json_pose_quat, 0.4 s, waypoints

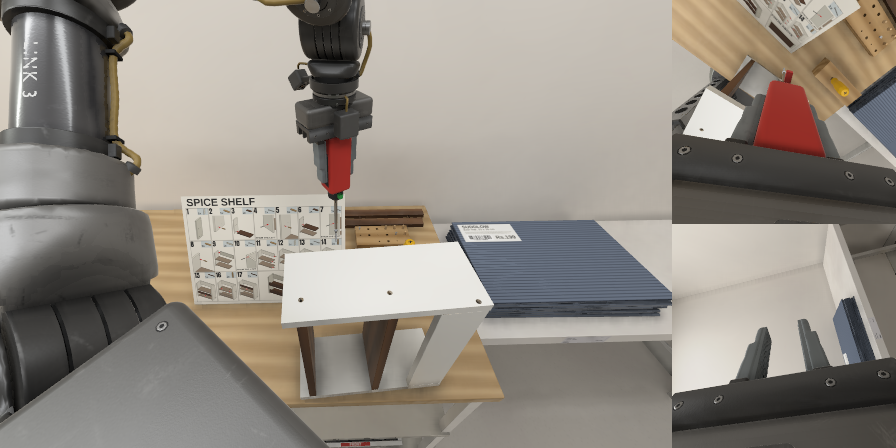R 250 -609 320, 99 -15 0, 0 0 -100, 32. L 455 317 433, 0 -1 -100, 93 -38 1, 42. Base. Head 38 42. Camera 116 52 696, 59 46 -67, 61 -79 0
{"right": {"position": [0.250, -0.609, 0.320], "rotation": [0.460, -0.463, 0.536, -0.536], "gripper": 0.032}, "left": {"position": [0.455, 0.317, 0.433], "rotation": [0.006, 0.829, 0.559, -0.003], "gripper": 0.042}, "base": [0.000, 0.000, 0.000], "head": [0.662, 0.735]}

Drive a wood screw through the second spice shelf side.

{"right": {"position": [0.249, -0.610, 0.320]}, "left": {"position": [0.401, 0.216, 0.545], "rotation": [0.005, 0.905, 0.426, -0.002], "gripper": 0.032}}
